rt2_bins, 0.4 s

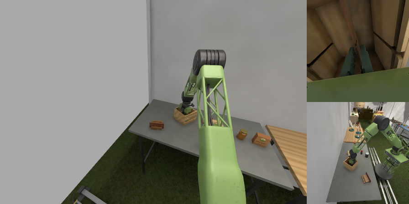R 901 -55 43, 0 0 -100, -83 -56 0, 16. Base. Camera 29 200 775, 84 5 -54, 5 -100 0

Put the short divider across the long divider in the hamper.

0 128 128 131 128 128 128 215 128 128 128
